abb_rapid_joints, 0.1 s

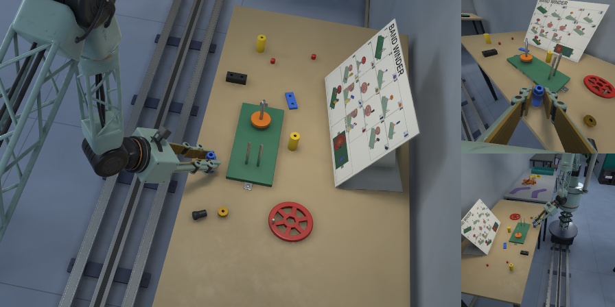R joints -46 55 130 -143 58 3, 697 440 51, 81 10 -58, 13 -99 1, 28. Torso joints 157. Base. Camera 336 -405 1331, 27 53 -80, 93 -37 7
MoveAbsJ [-45.9,55.2,129.6,-143.2,58.4,3.0], vmax, fine, tool0;
g_MoveTo 28.1;
Set_torso [156.6];
Set_base [0.0,0.0,0.0];

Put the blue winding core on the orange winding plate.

MoveAbsJ [-45.9,54.4,129.9,-143.0,58.1,2.6], vmax, fine, tool0;
g_MoveTo 0.0;
Set_base [-0.1,0.0,0.0];
